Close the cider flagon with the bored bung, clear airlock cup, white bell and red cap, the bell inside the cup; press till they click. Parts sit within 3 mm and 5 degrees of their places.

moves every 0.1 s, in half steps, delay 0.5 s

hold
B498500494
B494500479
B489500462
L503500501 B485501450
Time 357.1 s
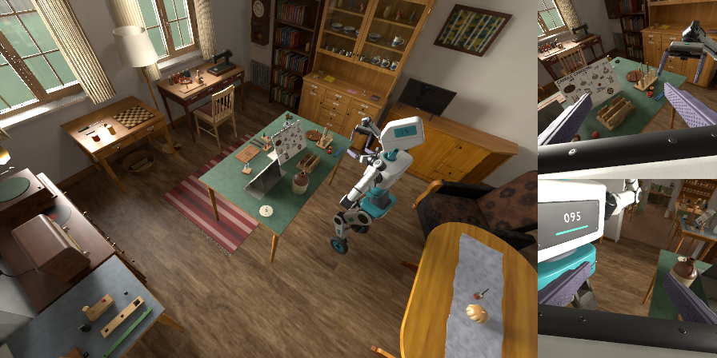C550 R707808615463532413407495537128e791832661 L673769552482536591598503518128e644796455

R503500501 B484501447
L500500500 B486501454
B491500470
hold
R496500501 L497500499
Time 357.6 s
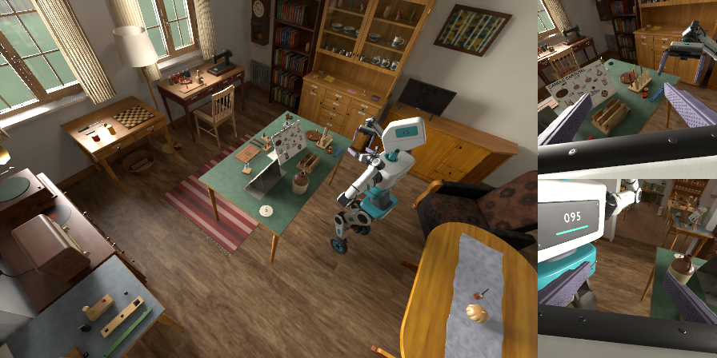C550 R718808616455532417412495546128e805832653 L678769557491536593600503508128e639796463

hold
hold
hold
hold
hold
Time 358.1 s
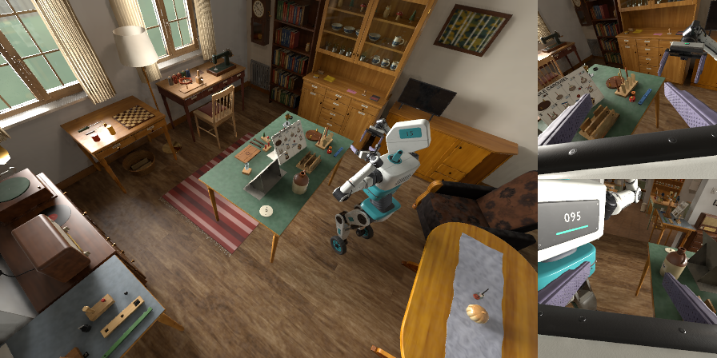C550 R728808615447532422417495555128e819832644 L682769561500536593600503499128e635796471

R499498506499506498460 L495508496496504498460
R500496512501514497460 L490520495490510495460
R501496521499524496460 L481536493483518492460
R501494528498530494500 L476550492477524491500
R501494531499534491460 L475566495475526490500
R502494532499534491470 L476580499473524489460
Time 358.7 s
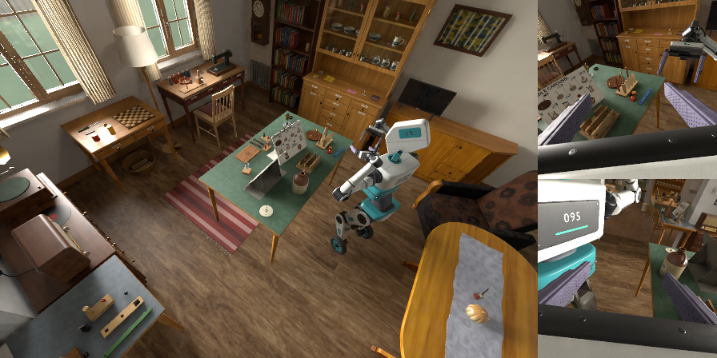C550 R727808616447532422417496555128e819832644 L682769560500536593600503499128e634797472

R502492532499534491500 L474590512475524490471e492588579
R502492532499536491500 L475596528476524492500e511586536
R505492533500536493500 L476594544480518494500e521574496
R505494533498534494500 L481586558483514497500e521550467
R505494533497534492500 L487580571490510499500e519528466
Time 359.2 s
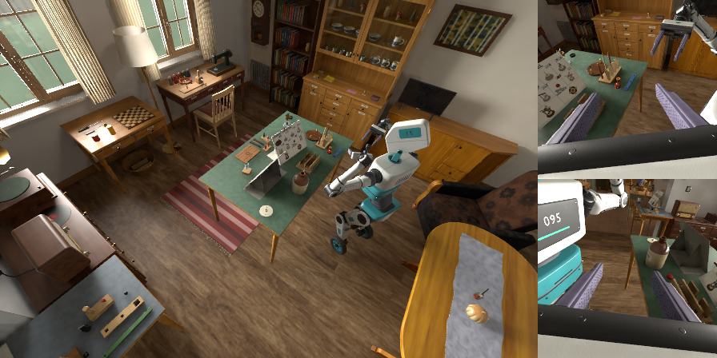C550 R728807621432535435431500572078e828829642 L677780559519550585598494481088e625810490

R505494533499534491500 L489576579494504502500e512520485
R505494533499534491500 L496572582497502502500
R507492533500536493500 L502570584
R507492533500536493500 L510570584
R507494533499534491500 L514568584502498503500
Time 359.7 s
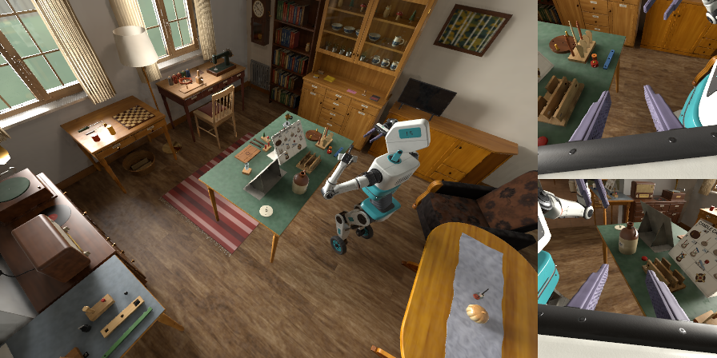C550 R729805631417541463461506592066e843822638 L671806570541563566591480463059e628833497

R507494533499534491500 L520568585503496505500
R509494535499534491500 L521566587503496505500
R510494534499536491500 L521564587505496504500
R509494532499536491500 L517562589505494504500
R509494532500534493500 L514560591506494506500e525544565
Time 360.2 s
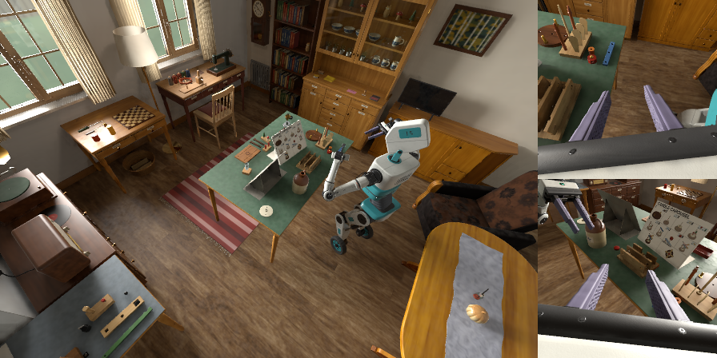C550 R730803639412547489491508599066e848816635 L671824590542565563590479461059e629836499

R512494533500534493500 L510556596506494506500
R512494533499534491500 L507554598506494506500
R512492533499536491500 L506552597506492506500
R514494532499536491500 L504552598506492506500
R512494530499534491500 L505552599508492505500
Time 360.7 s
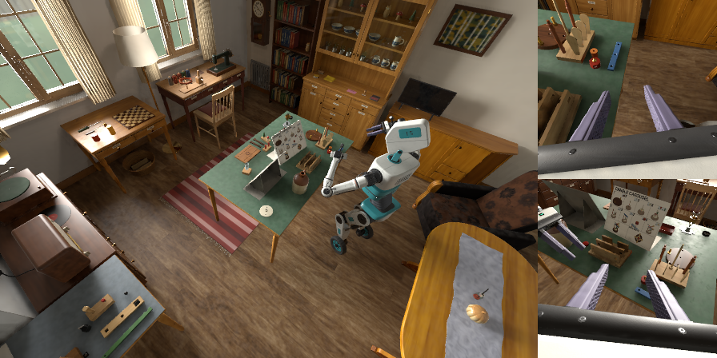C550 R732802648418554516525508597066e848810636 L677843613539565565591483463059e632844512

R514494532500534493500 L505550599508492505500
R514492532500536493500 L504550598506492506500
R514492529499534491500 L502550599507492507500
R514494525499530491500 L503550600507494507500
R510496520499524496500e476470504 L503550600506492506500
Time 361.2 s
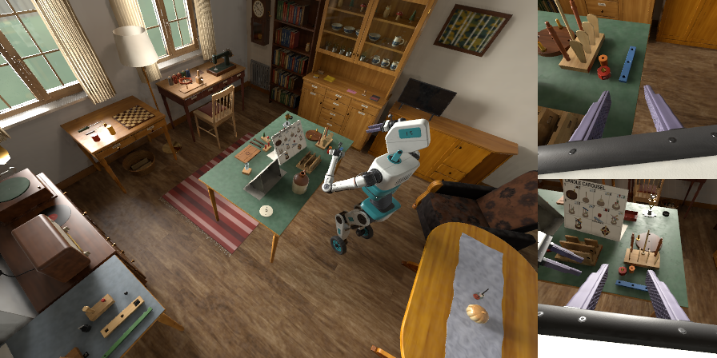C550 R736800657432560541555506583066e841804641 L679858639533564569594489467059e640854530

R508496512501516497500e488476500 L502548599508492505500
Re497488499 L502548594508492505500
L502546587506492506500
R500500500500500500500 L500532569506494506500
L498520544
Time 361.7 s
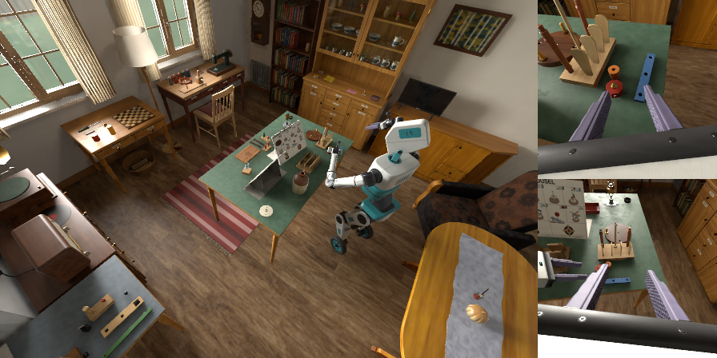C550 R739798665453565559579501562066e829797645 L681873666526562574596494471059e651857547

L495508522
hold
L497498502501498502500
hold
hold
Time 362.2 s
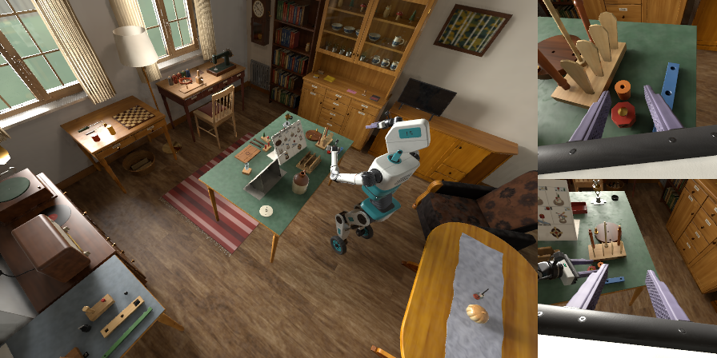C550 R740797667458566562583500556066e828794645 L683886689520560578597499476059e663855562

L498498501
hold
L497498499
L496498501
hold
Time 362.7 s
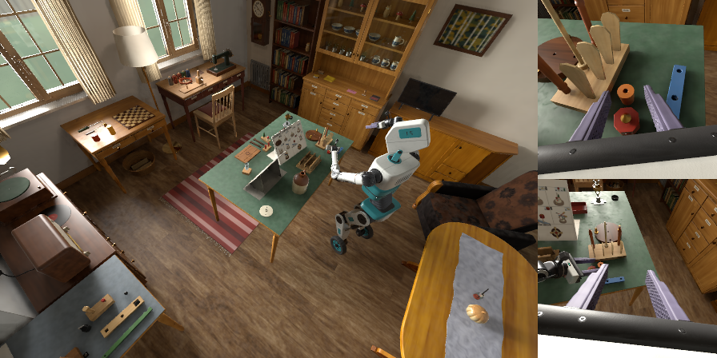C550 R740797667458566562583500556066e828794646 L683887692518559578597500477059e665854564

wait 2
L504512514
L506524527
L506524527
L504516521
R500500500 L505508511
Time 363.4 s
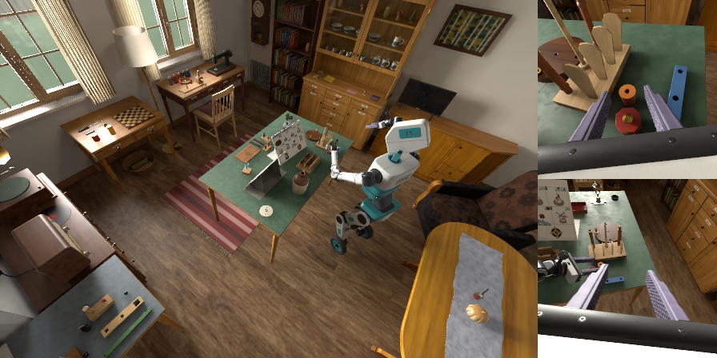C550 R740797667458566562583500556066e828794645 L682886692518559578597500477059e665854564

L502504503
hold
L499500498500500500460
L500500500500500500460
L498502501500500500460
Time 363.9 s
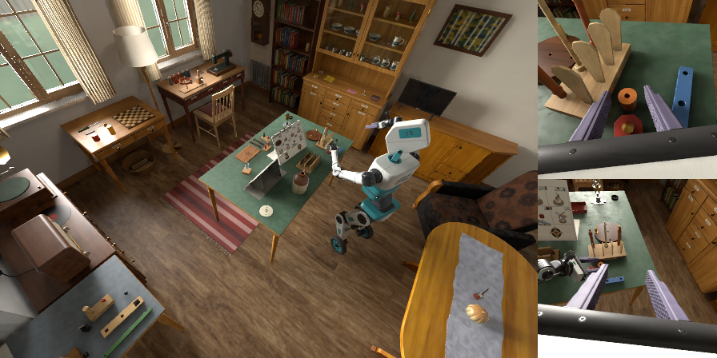C550 R740797667458566562583500556066e828794645 L683891697518559578597500477059e669851569

hold
L500500500500500500460
hold
hold
hold
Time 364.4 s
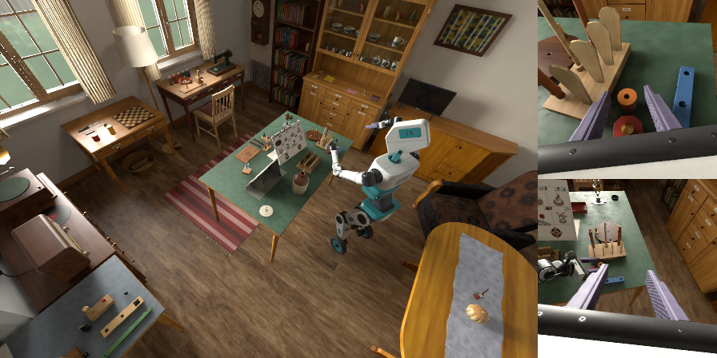C550 R740797667458566562583500556066e828794645 L683891698518559578597500477051e669851570

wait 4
L502500499
hold
hold
hold
L499482498500498500500
L497460495500496500500
L489436479500492500500
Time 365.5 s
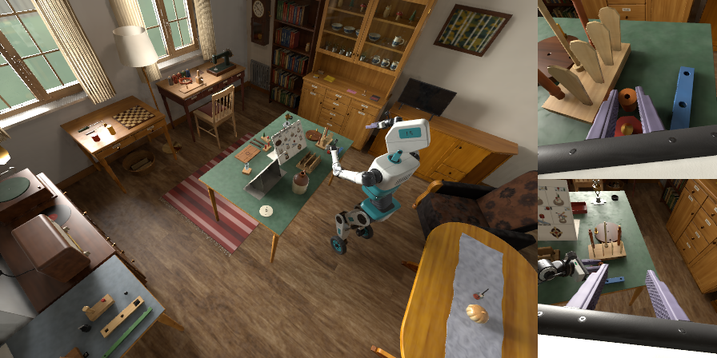C550 R740797667458566562583500556066e828794645 L683892698518559578597500477031e669851570

L479420461500486500500e471514471
L475416447500484500500
L473418444500484500500
L471420440499484498500
L470422439499484498500
L468422437500482500500
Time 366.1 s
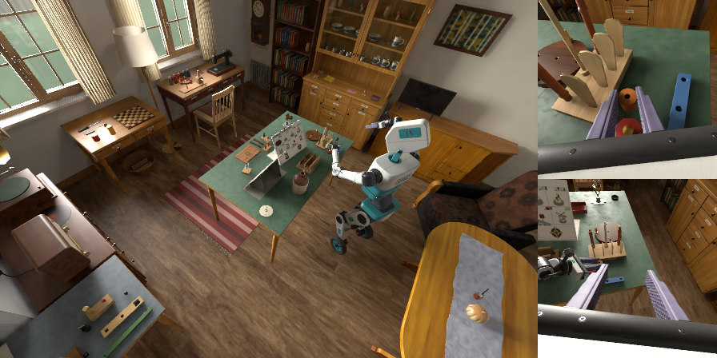C550 R740798667458566562583500556066e828794645 L682883696516559579598500481031e666851568

L470424436500482500500
L469424434497484499500
L467424435497484499500
L469424434500484500500
L468426433500484500500
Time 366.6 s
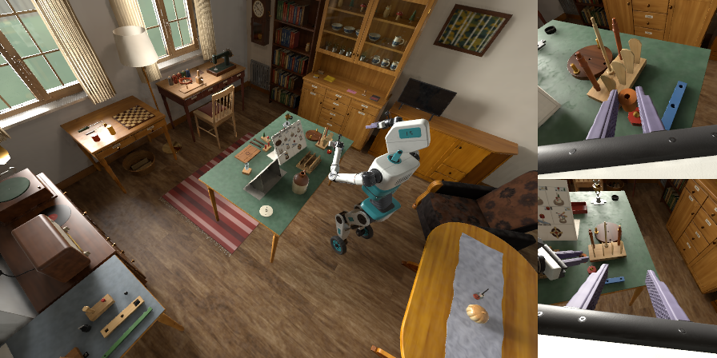C550 R740798667458566562583500556066e828794645 L675861680504559581600500496031e658853559

L468424433497482499500e459454496
L468426433497482499500e440428489
L468426433498484501500e431414478
L470426431498484501500e434408472
L470428431499484498500e442404466
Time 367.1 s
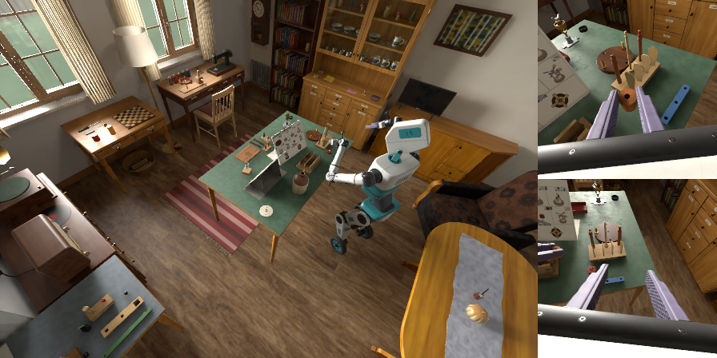C550 R740798667458566562583500556066e828794645 L667840662491559580599500511031e650850555

L471434438499486498500e455408465
L477452453497490499500e468428469
L486470471497494499500e480448477
L494486487500496500500e488476486
hold
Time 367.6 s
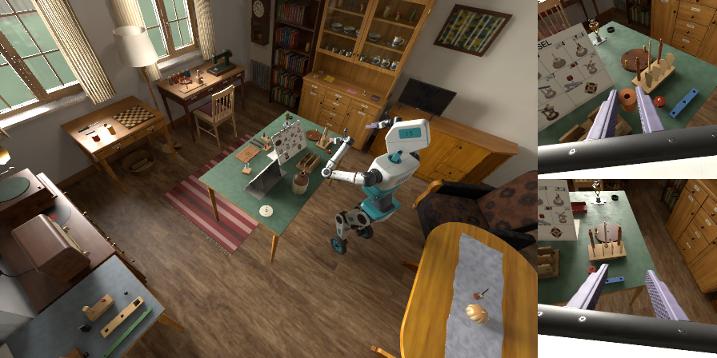C550 R740798667458566562583500556066e828794645 L658820643478559578596500527031e635831551

hold
L500500500
B500500501
B495500509
B485500523
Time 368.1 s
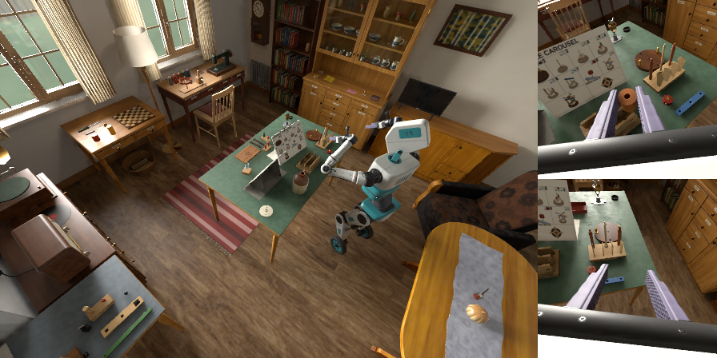C550 R740798667458566562583500556066e828794645 L653809632471559575593500536031e627815543

R498498497 L499498496 B474499539
B466498552
L499498496 B460498562
R500500500 B456498568
B455497569
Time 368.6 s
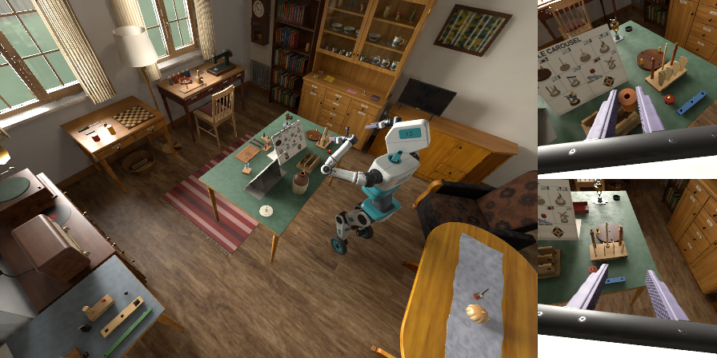C550 R737798665456566561581500559066e826794645 L651809627469560574592500539031e628815537

B457497566
L501500502 B462498559
B469498549
B478499535
L501502504 B488500519
